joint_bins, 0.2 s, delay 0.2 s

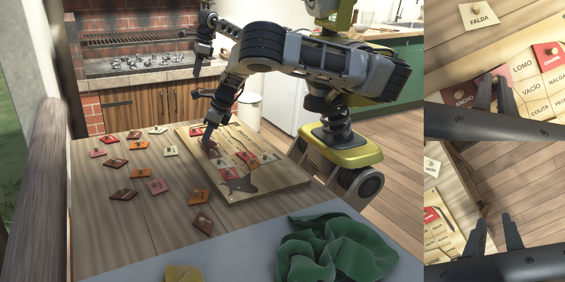R joints 137 104 -115 127 -93 102 33, 315 -422 171, 24 -4 -97, -15 -99 0, 25. L joints 107 -3 -117 105 -104 54 83, 369 -102 44, 31 -19 -93, -53 -85 0, 11. Torso joints 389. Base. Camera 613 746 498, -26 -84 -47, -95 30 0

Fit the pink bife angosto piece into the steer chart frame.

128 128 128 128 128 128 128 59 126 128 126 128 125 127 129 18 128 128 128 128
